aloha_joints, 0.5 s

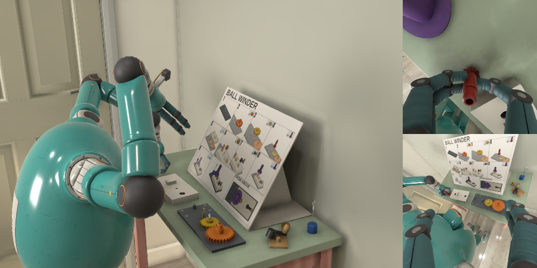R joints 66 97 21 126 -42 88 -40, 222 -197 1336, 44 60 -67, 55 -77 -32, 126, tips 0 -75 146, 12 74 147, -12 74 147. L joints 67 104 -73 136 -91 69 20, 288 355 919, 0 0 -100, 87 -50 0, 13, tips 0 18 129, 12 -12 131, -12 -12 130. Torso joints 481. Base. Camera -34 -1433 1722, 27 90 -33, 96 -29 -3
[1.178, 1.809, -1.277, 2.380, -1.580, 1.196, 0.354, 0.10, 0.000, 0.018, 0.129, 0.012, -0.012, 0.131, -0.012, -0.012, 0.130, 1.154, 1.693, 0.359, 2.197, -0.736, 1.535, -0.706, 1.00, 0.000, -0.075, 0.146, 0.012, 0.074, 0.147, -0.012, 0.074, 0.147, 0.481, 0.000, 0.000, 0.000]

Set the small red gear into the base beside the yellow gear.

[1.216, 1.817, -1.240, 2.391, -1.523, 1.245, 0.354, 0.00, 0.000, 0.009, 0.124, 0.012, -0.004, 0.127, -0.012, -0.004, 0.126, 1.153, 1.692, 0.361, 2.196, -0.736, 1.536, -0.705, 1.00, 0.000, -0.075, 0.146, 0.012, 0.074, 0.147, -0.012, 0.074, 0.147, 0.481, 0.000, 0.000, 0.000]
